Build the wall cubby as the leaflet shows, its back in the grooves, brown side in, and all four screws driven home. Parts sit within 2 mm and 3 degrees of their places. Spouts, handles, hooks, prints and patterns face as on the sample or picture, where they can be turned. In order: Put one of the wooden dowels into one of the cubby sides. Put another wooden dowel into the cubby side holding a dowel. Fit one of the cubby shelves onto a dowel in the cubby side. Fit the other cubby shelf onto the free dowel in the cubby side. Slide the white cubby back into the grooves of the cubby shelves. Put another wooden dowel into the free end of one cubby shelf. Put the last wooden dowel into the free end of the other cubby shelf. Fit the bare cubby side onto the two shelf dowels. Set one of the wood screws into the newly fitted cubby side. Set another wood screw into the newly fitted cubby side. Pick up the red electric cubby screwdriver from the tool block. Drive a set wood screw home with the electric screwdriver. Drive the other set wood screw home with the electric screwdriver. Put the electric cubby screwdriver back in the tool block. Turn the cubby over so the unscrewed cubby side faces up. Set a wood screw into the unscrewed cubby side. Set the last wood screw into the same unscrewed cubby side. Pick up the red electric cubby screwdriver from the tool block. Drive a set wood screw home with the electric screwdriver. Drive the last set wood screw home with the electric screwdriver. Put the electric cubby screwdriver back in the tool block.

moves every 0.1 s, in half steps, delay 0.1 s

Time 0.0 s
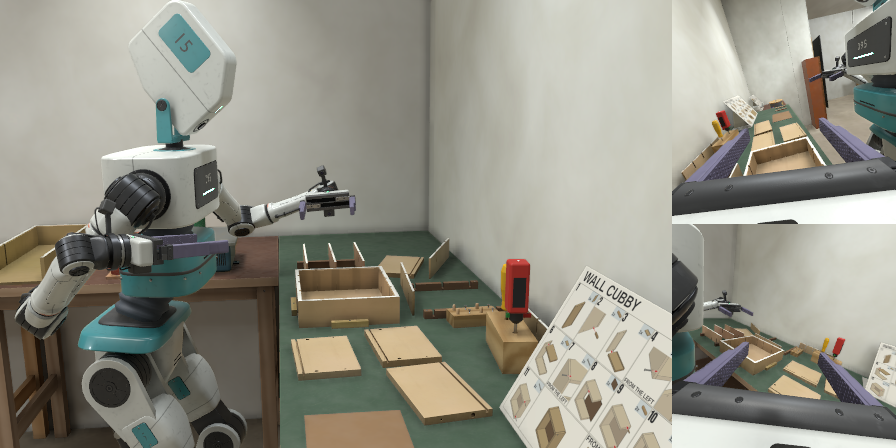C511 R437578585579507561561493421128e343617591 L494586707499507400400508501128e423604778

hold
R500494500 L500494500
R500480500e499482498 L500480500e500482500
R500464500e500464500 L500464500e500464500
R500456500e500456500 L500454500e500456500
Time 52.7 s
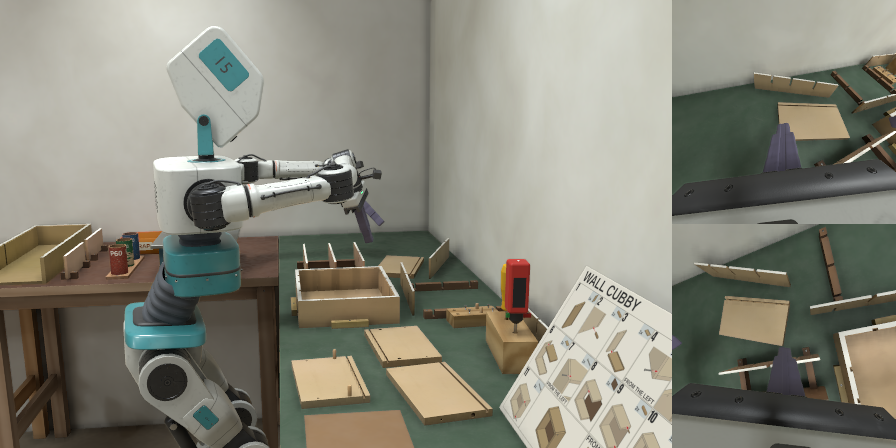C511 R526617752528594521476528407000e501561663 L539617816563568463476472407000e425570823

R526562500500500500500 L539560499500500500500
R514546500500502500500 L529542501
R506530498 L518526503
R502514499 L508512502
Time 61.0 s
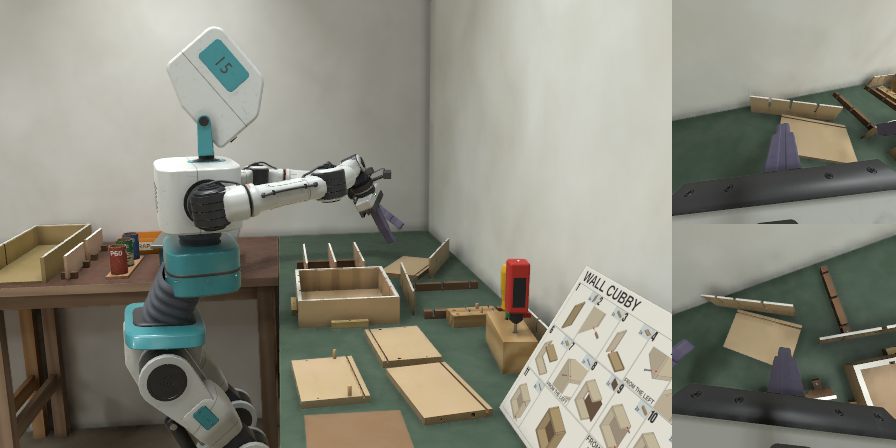C511 R543619756544589514475527407000e497561673 L556618809574556463474472407000e433575819

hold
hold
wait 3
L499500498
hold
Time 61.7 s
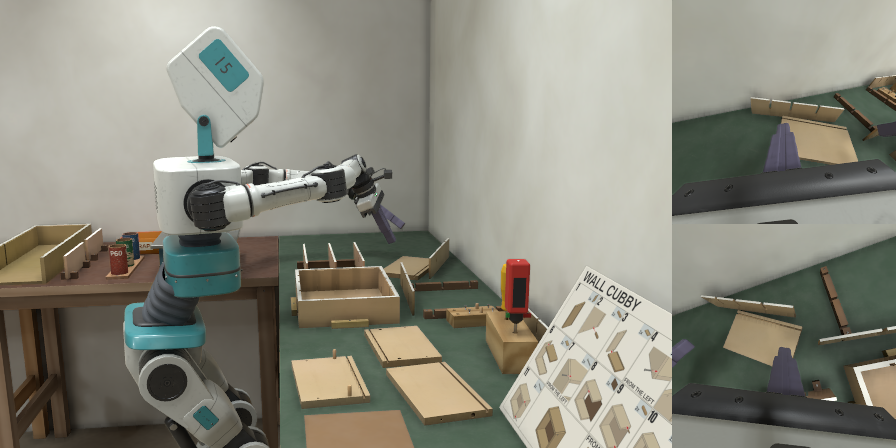C511 R544619756544589514475527407000e497561673 L557618808575555464475473407000e433575819

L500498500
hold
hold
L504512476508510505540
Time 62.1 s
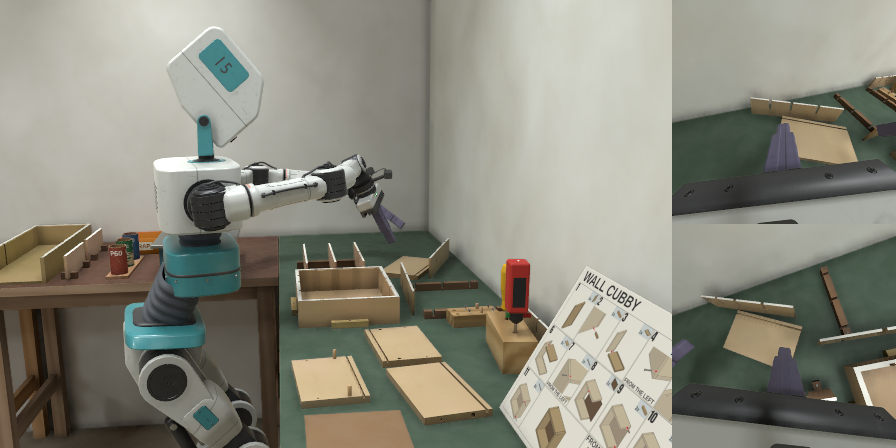C511 R544619756544589514475527407000e497561673 L557617808575555464475473407000e432575819

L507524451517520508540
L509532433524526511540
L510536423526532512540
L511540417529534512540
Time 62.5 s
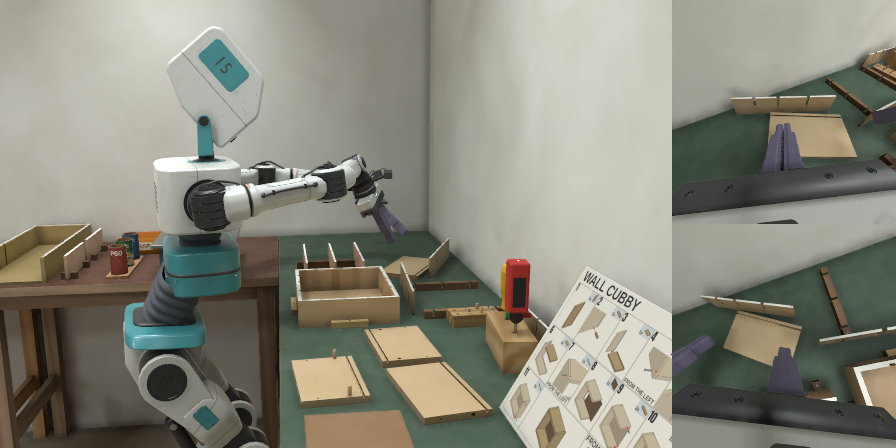C511 R544619756544589514475527407000e497561673 L558622799567563461464481409001e439574815

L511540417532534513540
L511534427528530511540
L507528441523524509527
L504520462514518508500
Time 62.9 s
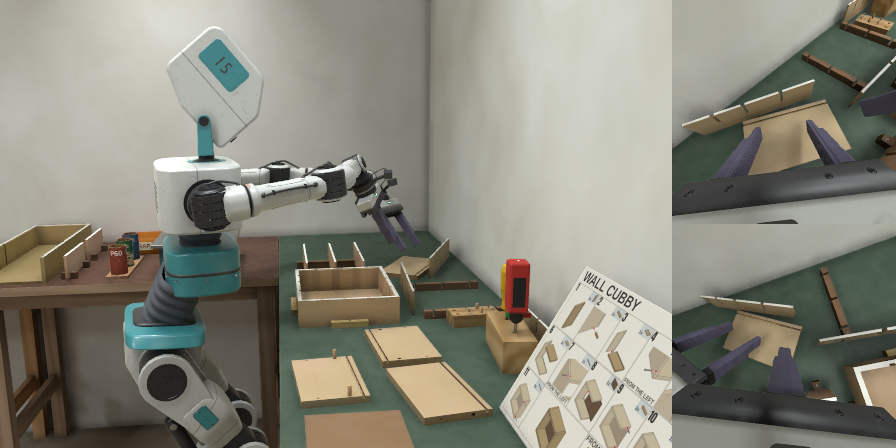C511 R544619756544589514475527407000e497561673 L561631780549578462441497419090e452572803

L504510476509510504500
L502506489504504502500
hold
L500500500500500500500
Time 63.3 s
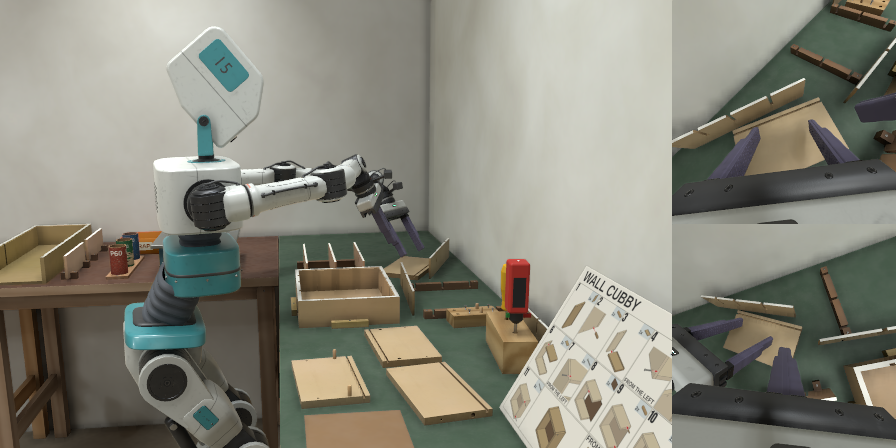C511 R544619756544589514475527407000e497561673 L562633776544582463436500423090e457572795

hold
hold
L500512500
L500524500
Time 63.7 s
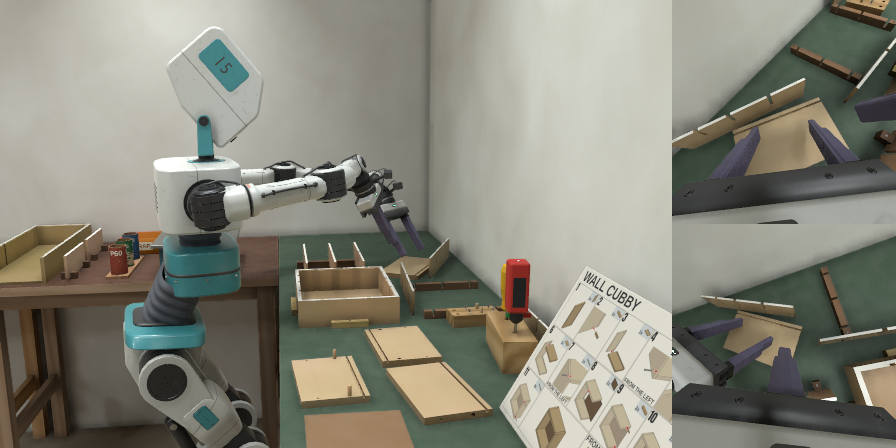C511 R544619756544589514475527407000e497561673 L562633776544582463436500423090e457572795

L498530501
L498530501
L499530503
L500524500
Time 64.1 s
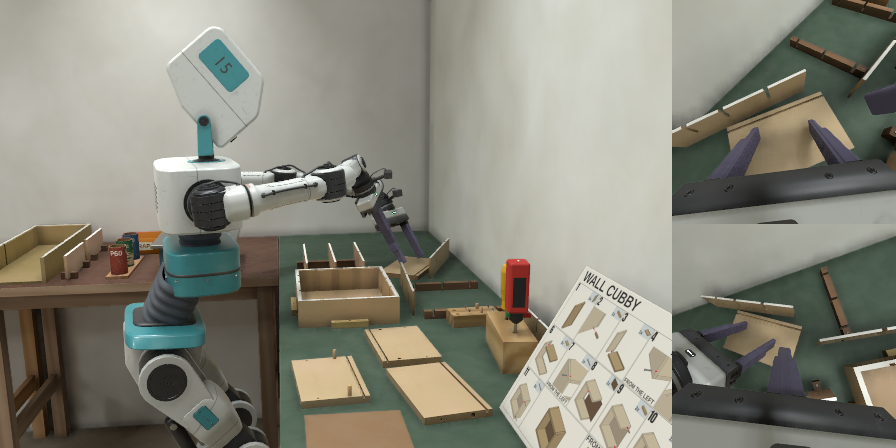C511 R544619756544589514475527407000e497561673 L561640776544582463436500424090e457575795

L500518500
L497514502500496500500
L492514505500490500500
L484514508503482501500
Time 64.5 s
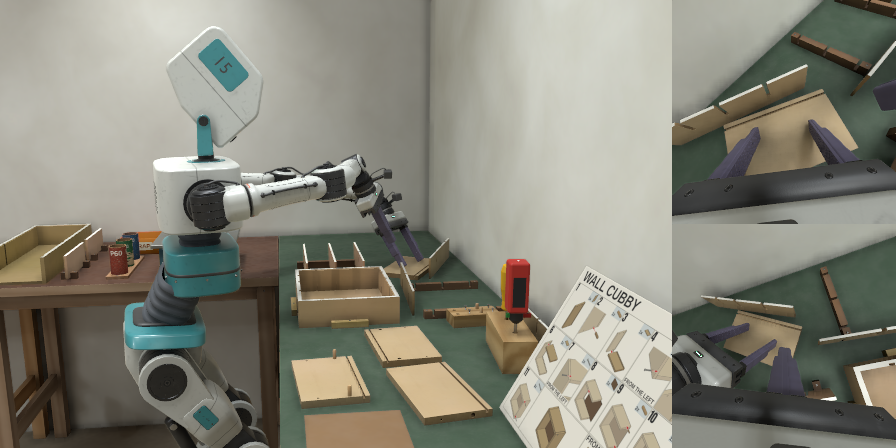C511 R544618756544589514475527407000e497561673 L561642776545581464438500422089e457577795

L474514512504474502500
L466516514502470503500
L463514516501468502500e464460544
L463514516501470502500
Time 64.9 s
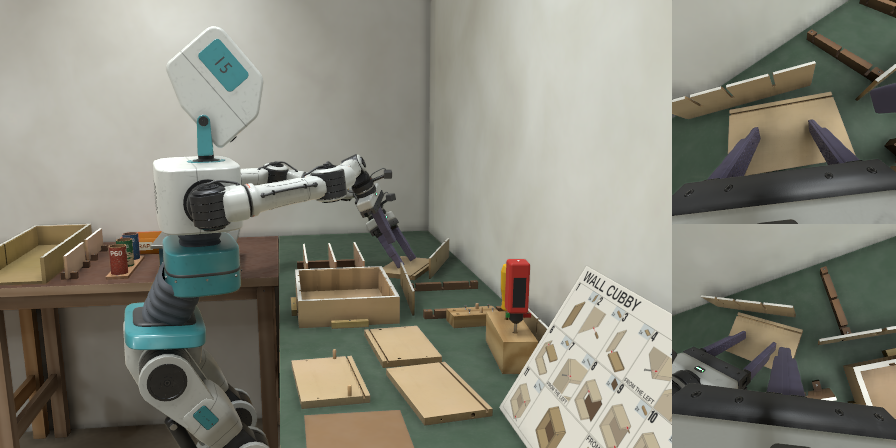C511 R544619756544589514475527407000e497561673 L557642778552581474455500411090e450573805

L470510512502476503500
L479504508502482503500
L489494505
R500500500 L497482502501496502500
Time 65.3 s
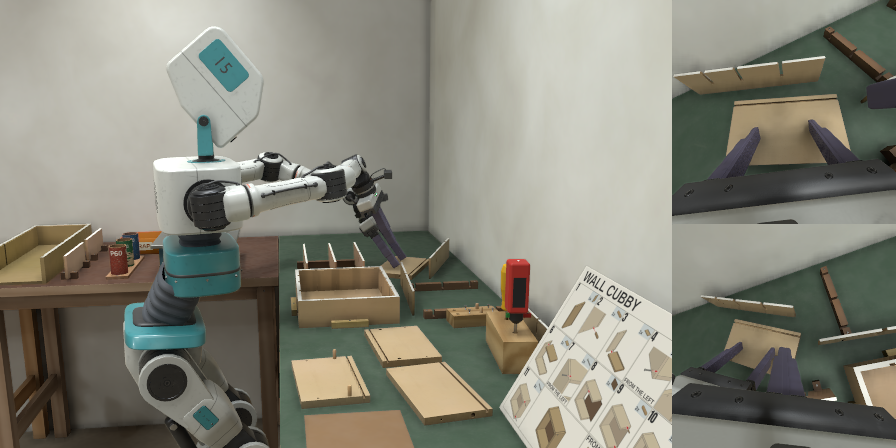C511 R544619756544589514475527407000e497561673 L552642780555581483470500405090e445565810

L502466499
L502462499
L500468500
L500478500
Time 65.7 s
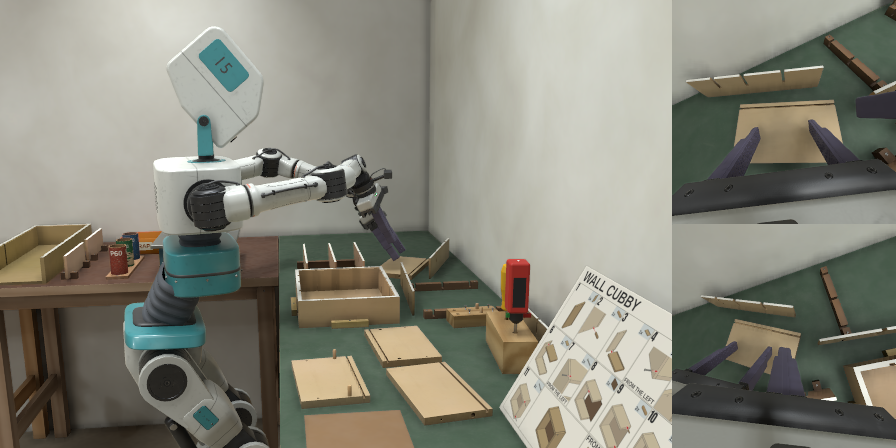C511 R544619756544589514475527407000e497561673 L552635780555582484471500404090e444561810

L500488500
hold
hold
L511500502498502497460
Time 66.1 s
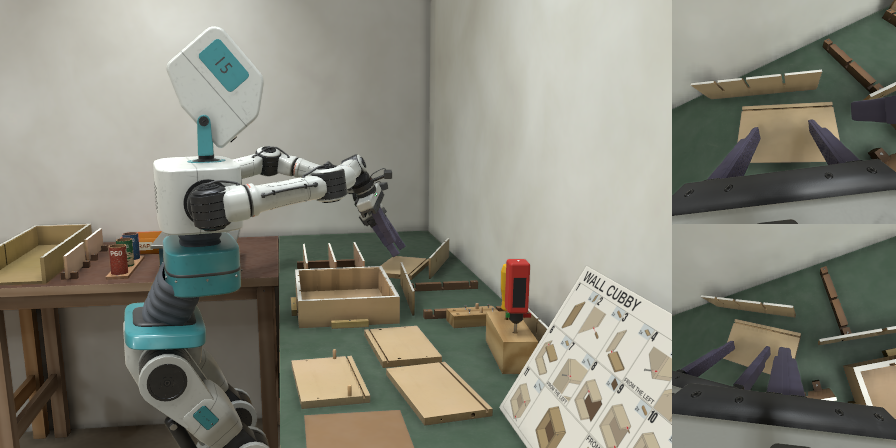C511 R544619756544589514475527407000e497561673 L552633780555582484471500404090e444560810

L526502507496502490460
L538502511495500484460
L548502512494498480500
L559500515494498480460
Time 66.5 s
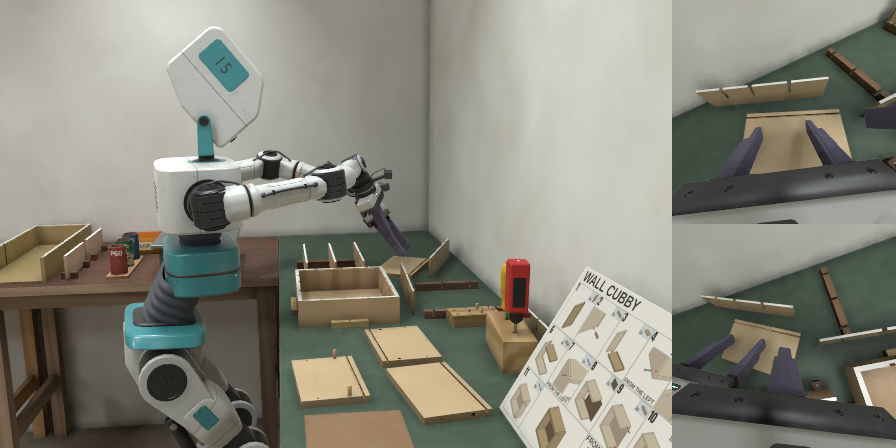C511 R544619756544589514475527407000e497561673 L558633782562576481471500404068e445563810

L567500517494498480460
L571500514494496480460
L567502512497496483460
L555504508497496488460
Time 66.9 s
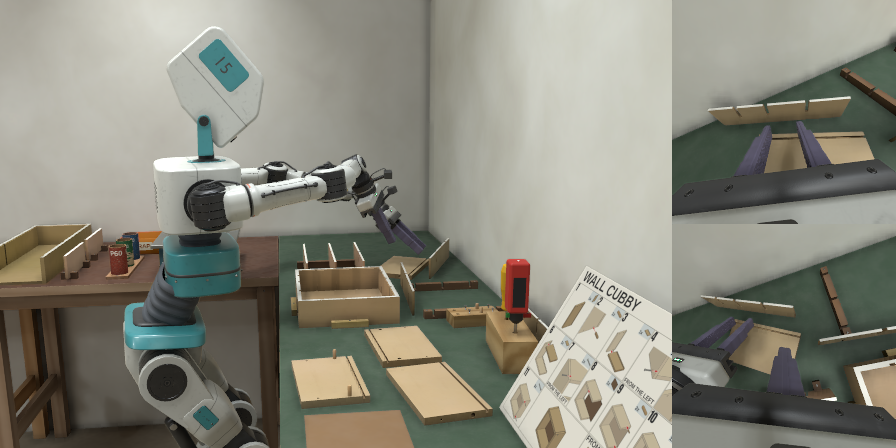C511 R544619756544589514475527407000e497561673 L572633785572566479472500404035e449572806

L539504506497496492476
L527504505500498496500
L515502502
hold
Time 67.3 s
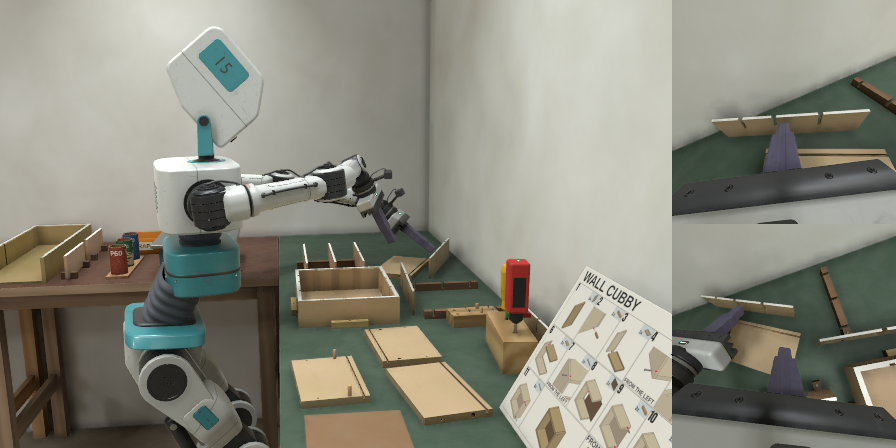C511 R544619756544589514475527407000e497561673 L580634786576562479474500403000e455579798

hold
hold
L499512503501500497500
L499524503
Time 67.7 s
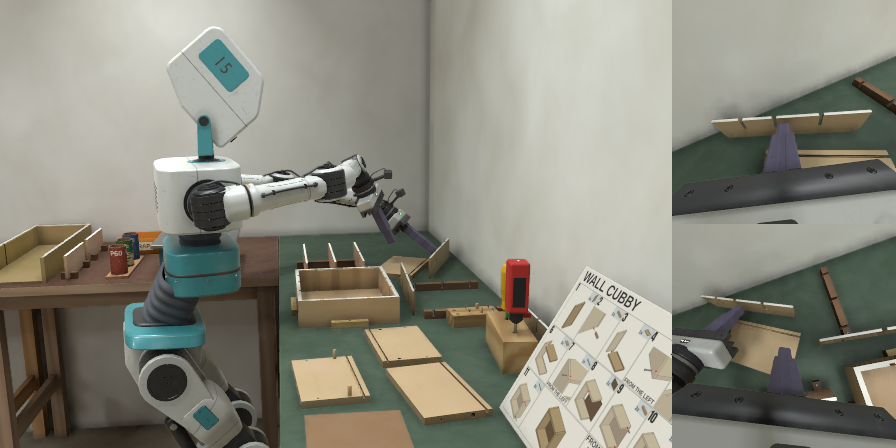C511 R544619756544589514475527407000e497561673 L580634786576562480474500403000e455579797

L499530503499498498500
L499530503
L494526509
L488518515500498500500
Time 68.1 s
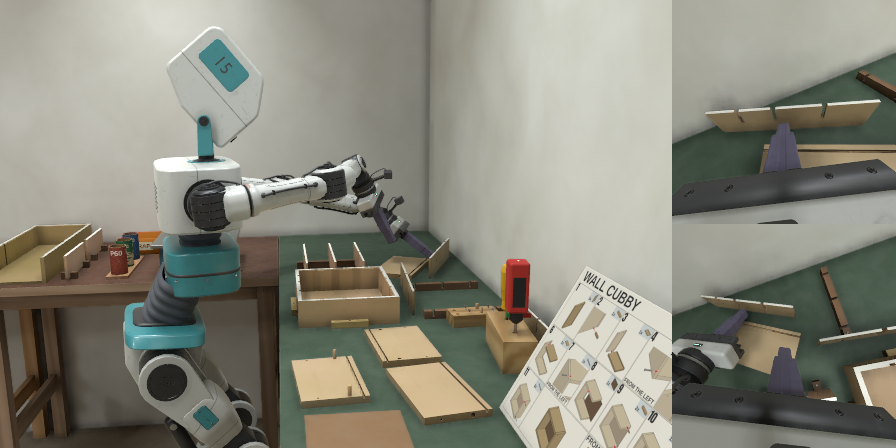C511 R544619756544589514475527407000e497561673 L580641787577561480475500403000e455583796

L483510522
L479504527500496500500
L477504531500494500500
L475504532500494500500
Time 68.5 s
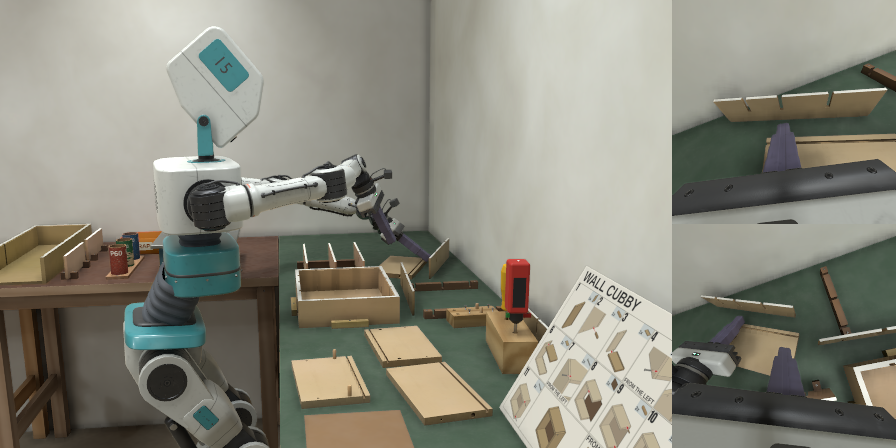C511 R544619756544589514475527407000e497561673 L577642791577561482477500403000e452583801

L476504534
L476502534499496503500
L479502530499494503500
L484498527
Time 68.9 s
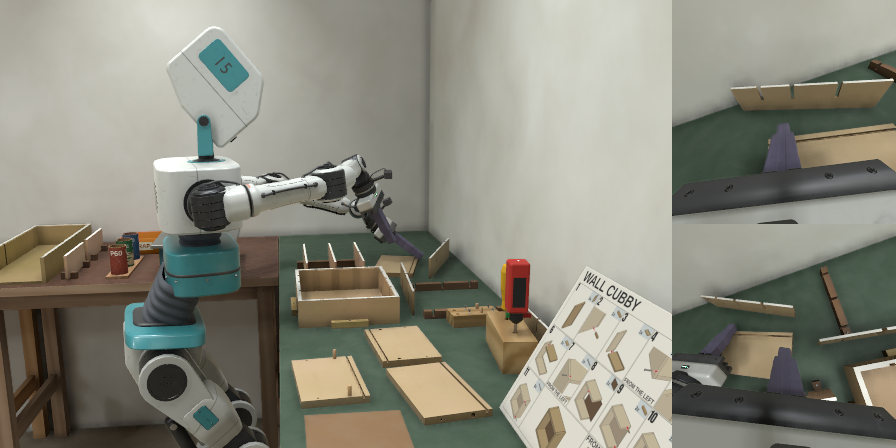C511 R544619756544589514475527407000e497561673 L571642799578561485481500402000e447582807

L491486520500496500500
L499474513
L500460504
L497456499
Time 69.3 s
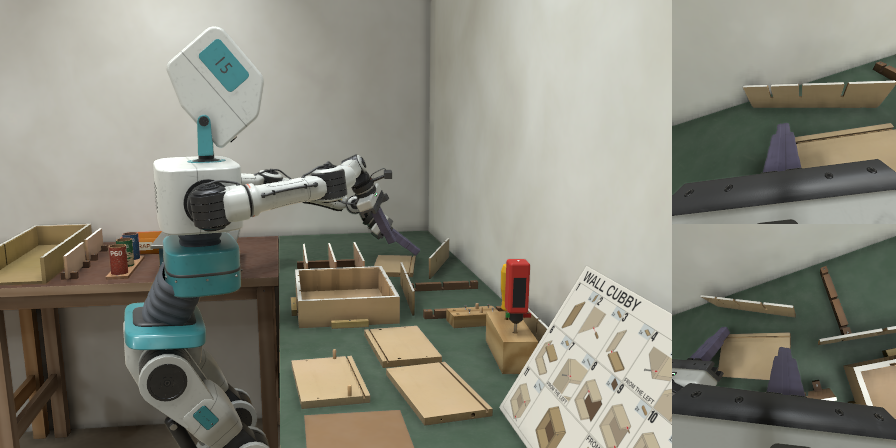C511 R544619756544589514475527407000e497561673 L569640803578561487483500401000e444579810

L496464498
L496476500
L498488501
hold
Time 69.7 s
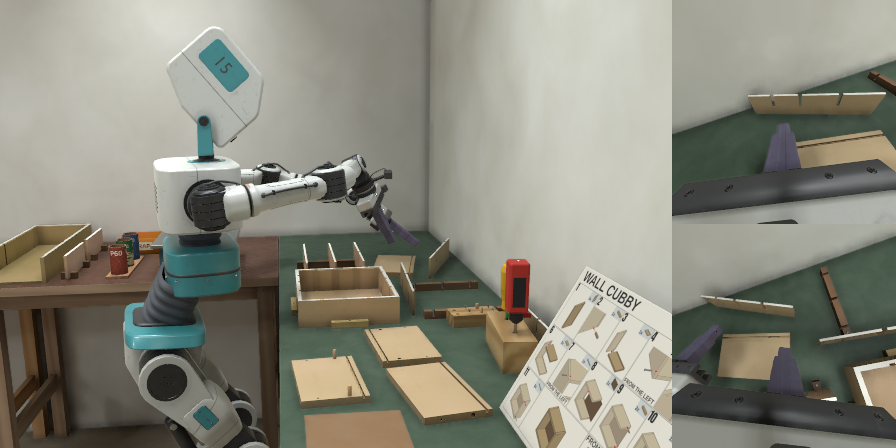C511 R544619756544589514475527407000e497561673 L569632803578561487484500401000e443574812

hold
hold
R483526496502492506500 L478502514493500504500
R469550491504486514500 L453504530488500510500
R463560490505484518500 L432504546482502513500e450500537
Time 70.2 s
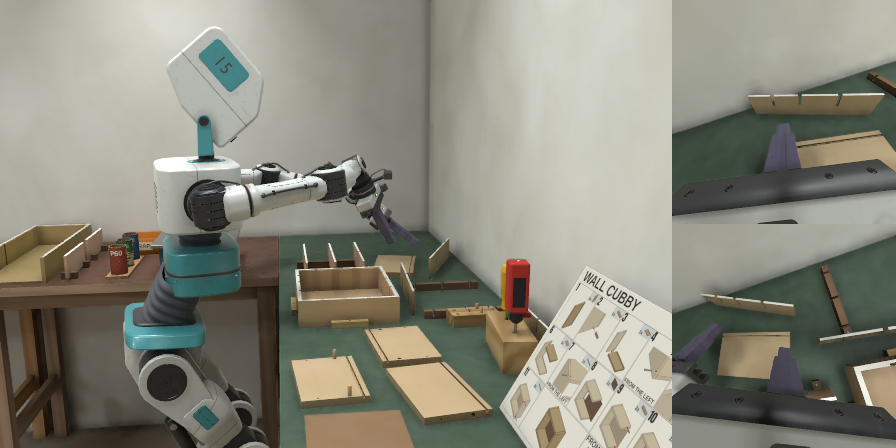C511 R542621755542589516476527407000e498562671 L567632804578561486484498401000e441574813

R464556492503484517500 L422504549478502514500
R471544495503486512500 L424504548476500515500
R481528496502490511500 L432504543480500513500
R491514496 L451502531485502510500
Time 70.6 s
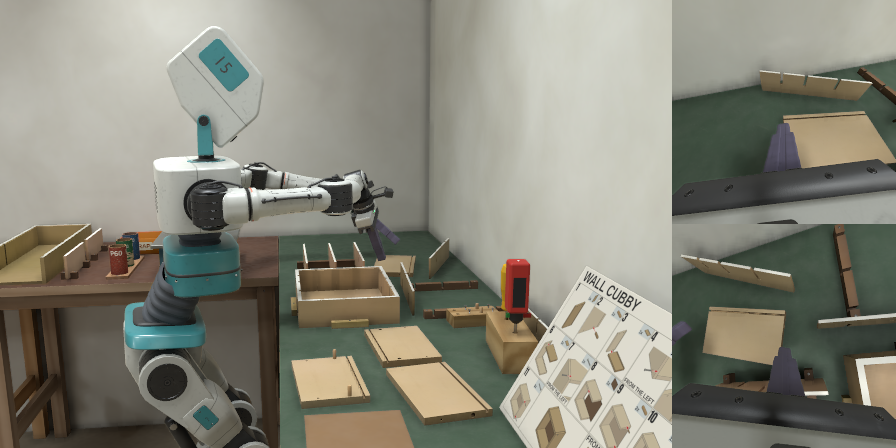C511 R535633753529593522484528405000e501569665 L551633814571566476484481403000e430575821

L468502520490502506500
L486502509
L497500502
hold
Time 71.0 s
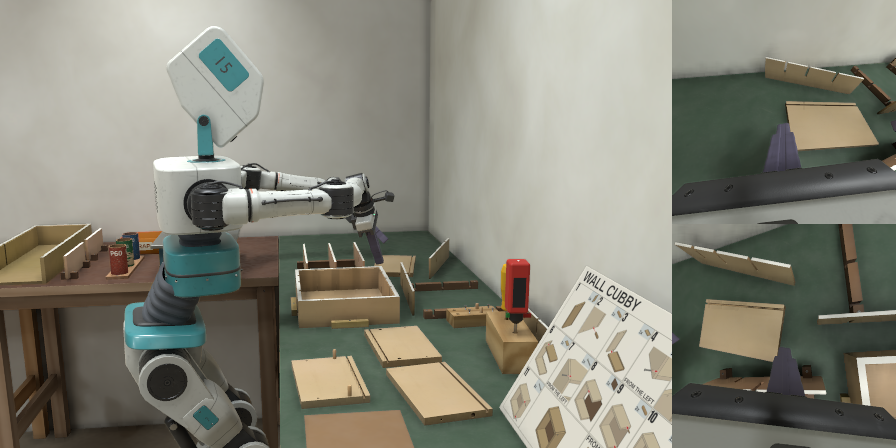C511 R534634753526594523485528405000e501570664 L543633819568567470485473405000e425576823

hold
R499508503 L500510500
R499518503 L499520498501498502500
R501528502 L499526498
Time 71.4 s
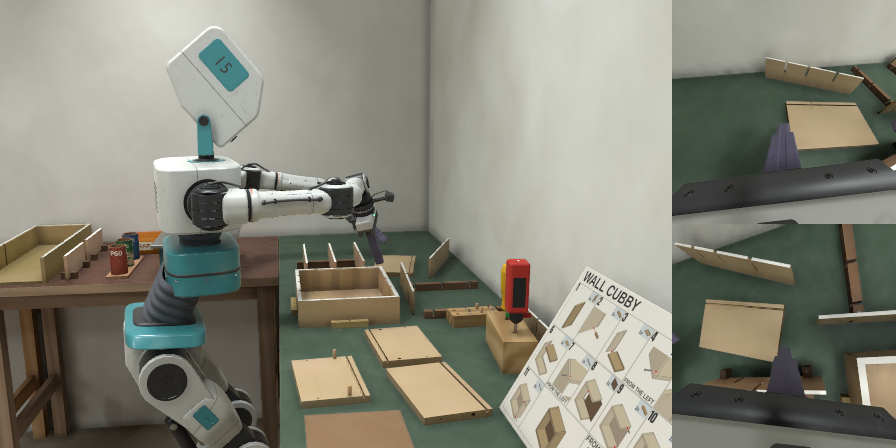C511 R534634753526594523485528405000e501570664 L543633819568567470485473405000e425576823

R501530502 L498530497
R500530504 L498532497498500501500
R500528504 L499528498
R499524503 L501522497
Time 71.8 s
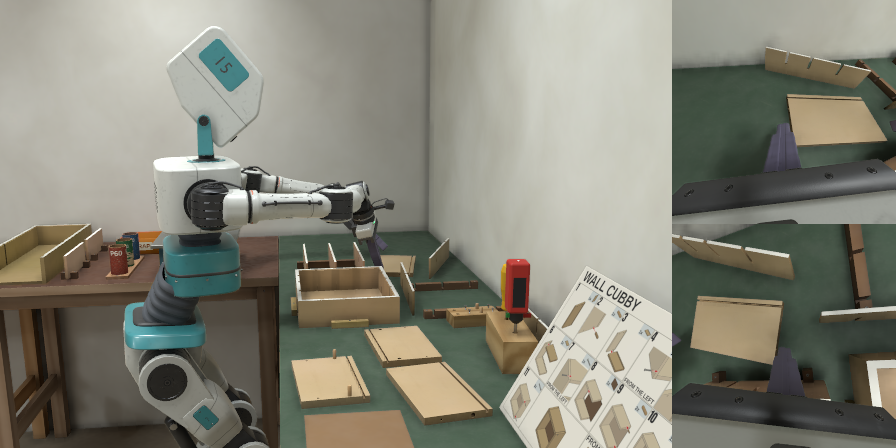C511 R534641754526594523485527405000e501574665 L543640818567568470486472405000e426579822

R499516503 L500516496
R501510502 L499510498
R501506502 L500506500
L500502500
